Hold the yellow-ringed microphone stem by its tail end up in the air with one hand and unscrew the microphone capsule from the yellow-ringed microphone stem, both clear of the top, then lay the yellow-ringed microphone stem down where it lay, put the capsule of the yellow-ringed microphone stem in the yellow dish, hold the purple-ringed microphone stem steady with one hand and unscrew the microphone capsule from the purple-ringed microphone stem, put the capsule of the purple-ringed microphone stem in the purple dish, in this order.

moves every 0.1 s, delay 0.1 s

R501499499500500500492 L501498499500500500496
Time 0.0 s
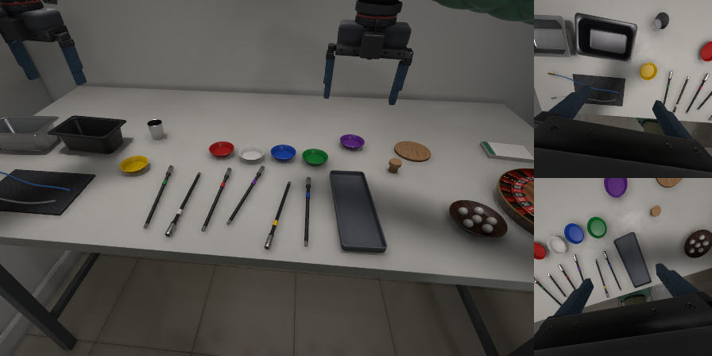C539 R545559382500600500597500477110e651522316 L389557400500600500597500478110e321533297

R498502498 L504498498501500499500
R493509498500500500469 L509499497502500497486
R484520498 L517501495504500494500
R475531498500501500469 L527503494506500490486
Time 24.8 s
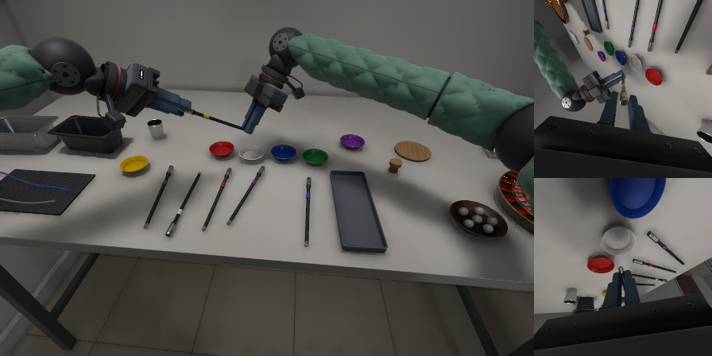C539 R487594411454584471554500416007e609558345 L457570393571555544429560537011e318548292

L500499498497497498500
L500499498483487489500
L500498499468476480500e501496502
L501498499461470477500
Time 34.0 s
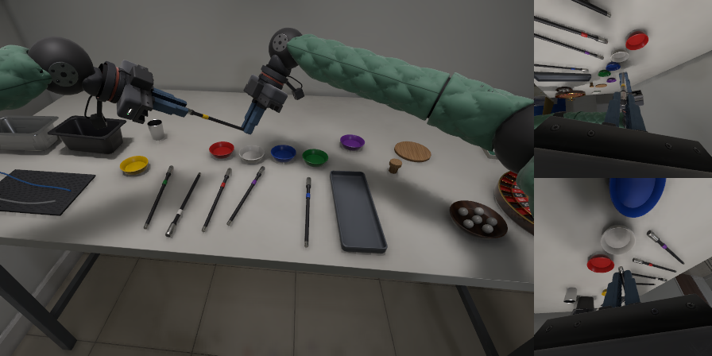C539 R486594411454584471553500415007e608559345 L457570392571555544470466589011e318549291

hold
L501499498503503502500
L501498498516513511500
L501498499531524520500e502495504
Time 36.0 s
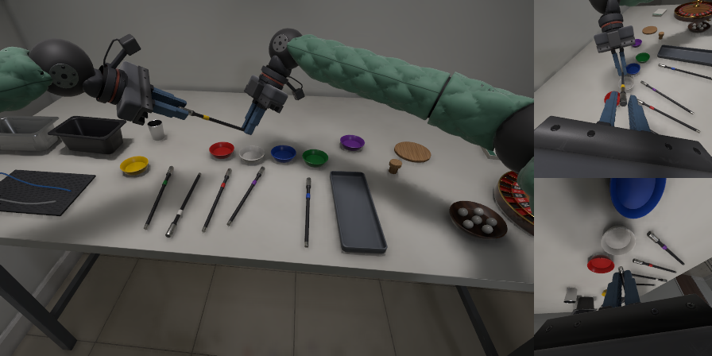C539 R487595411454584471553500415007e609558345 L457570392571555544514551415020e318548291

L501498498540530524500
L501498499539531524500
L501499499539531524500
L501498499540530524500
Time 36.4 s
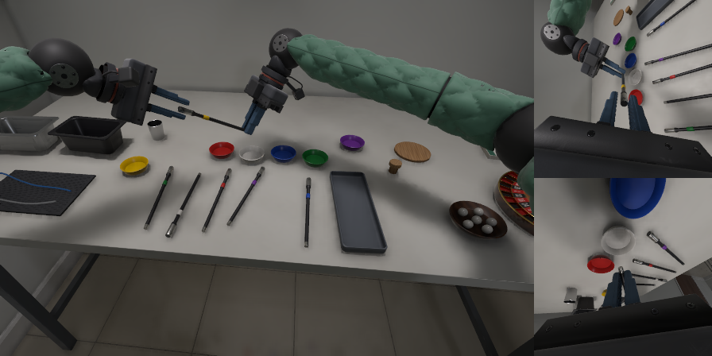C539 R487595411454584471553500415007e609558345 L457570392571555544457583464020e318549292

L500498498540530524500
L501498498536528522480
L501498499523518514500
L501498499507505504500
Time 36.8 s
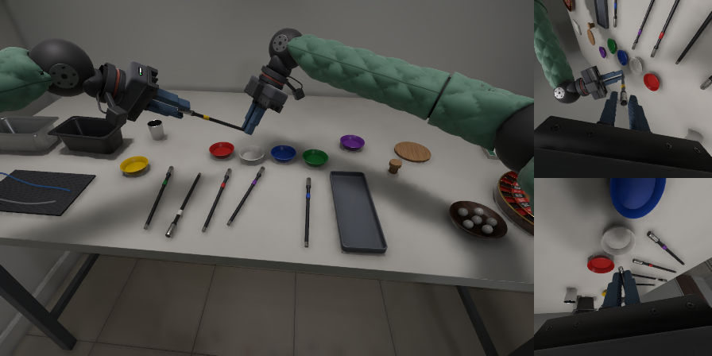C539 R487595411454584471554500416007e609558345 L457570392571555544430564532011e318549292

hold
L501498499497497498500
L501498499483487490500
L501498498469475481500
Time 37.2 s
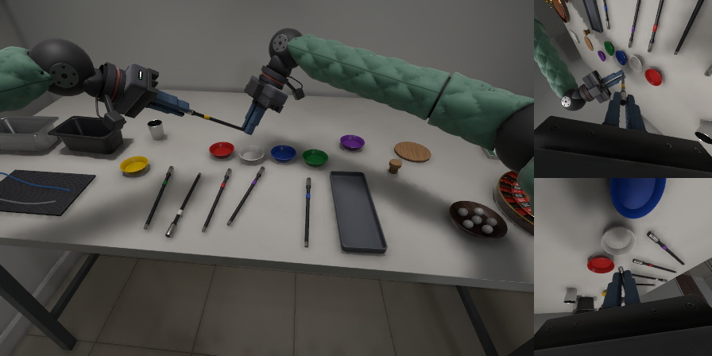C539 R487595411454584471553500415007e609558345 L457570392571555544431566528011e318549292

L501499498462470477500
L500498498461470476500e502496502
L500498499461470476500
L501498499461469476500
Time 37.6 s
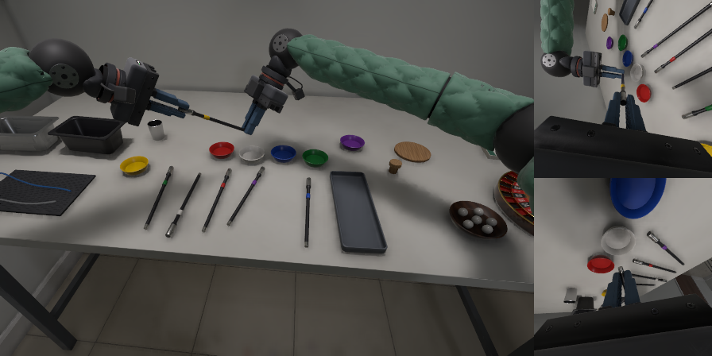C539 R487595411454584471554500416007e609558345 L457570392571555545462583459011e318549291

L501499498460469476500
L500498498460470476500
L500498498461470476500
L500498498461469476500
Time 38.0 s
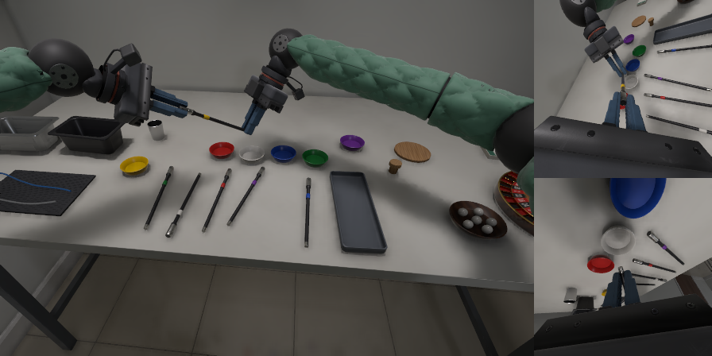C539 R487595411454584471553500415007e609558345 L456570392571555545519546413011e318549291

L500498498461470477500
L500498499460470476500
L501498499461470476500
Re494503503 L500498498460469476500e502495503
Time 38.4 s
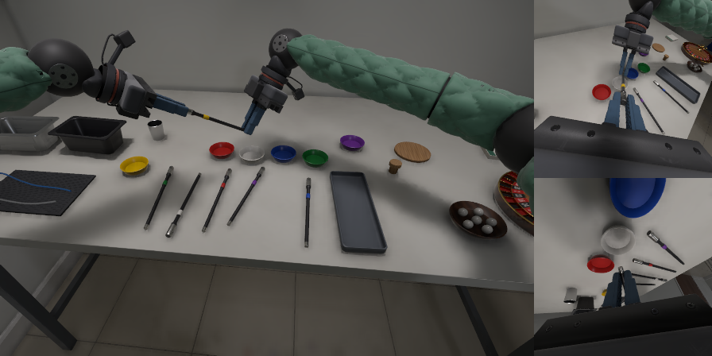C539 R487595411454584471553500415007e609558345 L456570392571555545563479425011e318549291

L500498498460469476500
L500497498461470476500
L500498498461470476500
L500497498461470476500
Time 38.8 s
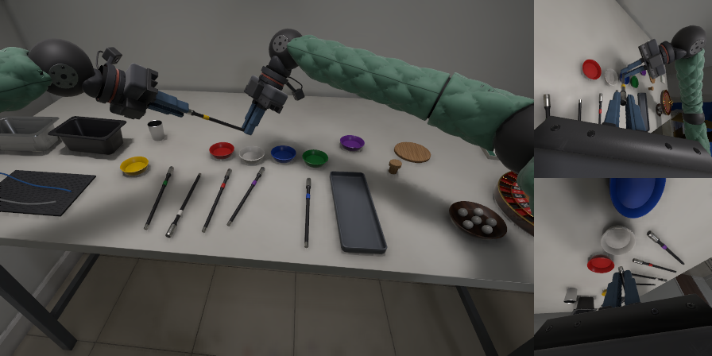C539 R487595411454584471553500415007e608558345 L456570392571555544566426486011e318549291

L500498498461469476500
L500498498461469476500
L500497498461470476500
L499497498460469476500
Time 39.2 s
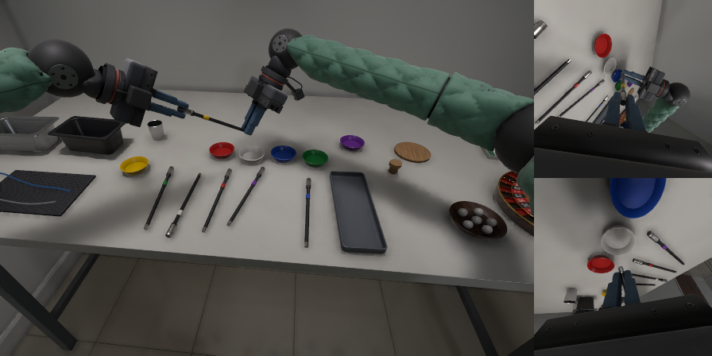C539 R487595411454584471553500415007e609558345 L456570392571555545525421556011e318549291

L499498498460469476500
L500498498463472478500
L500497498478483486500
L501498499492493495500
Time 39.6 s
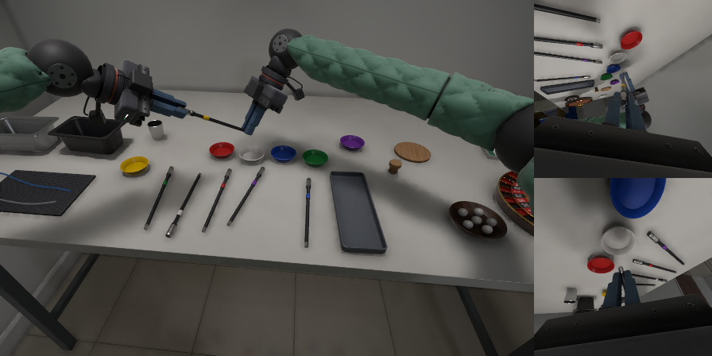C539 R487595411454584471553500415007e609558345 L456570392571555544473464589011e318550291

hold
hold
L497496496
R501498498 L493493494
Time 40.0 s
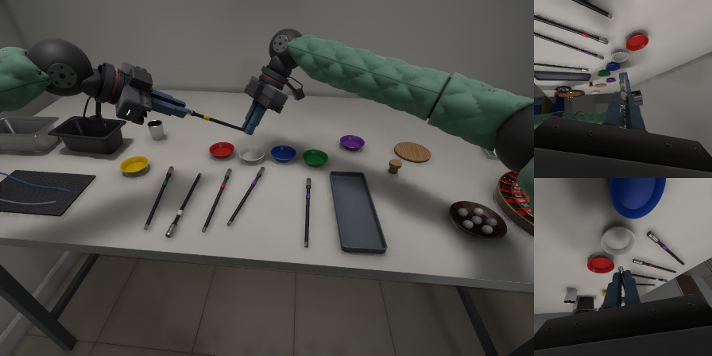C539 R487595411454584471553500415007e609558345 L456570392571555545469467589011e317550290

R504499494501498499500 L487493493499501503500
R508500489503495498500 L483496494498501506500
R515501481506491496500 L480504497496502510500
R521502474508488494500 L479513502495503514500
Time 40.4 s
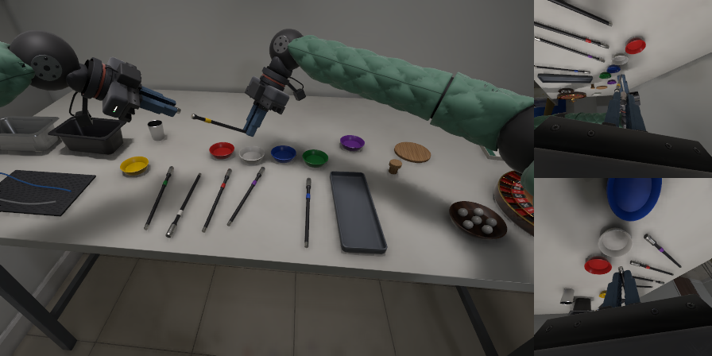C539 R489595408457586471558501418007e612557344 L449569390568560543472467590011e316552287

R524504470509486493500 L479517505494504517500
R523506470509485493500 L480518505494504518500
R522507472510485492500 L478519505494504518500
R521509475510485492500 L478519505493504517500
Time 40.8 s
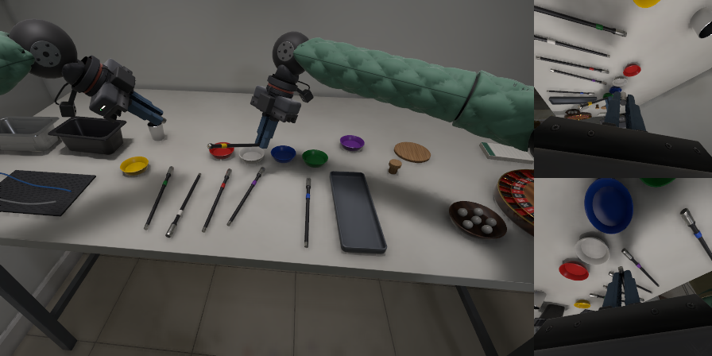C539 R499598396472593477574506433007e622554340 L440577392553578533486470594011e318549291

R519511476509485492500e511490494 L478518505493504517500
R519512479509485492500 L478518505493504517500e509486519
R517513481510484492500 L478517505493504517500e510486521
R515515483509485493500 L478516505492505517500e511485522
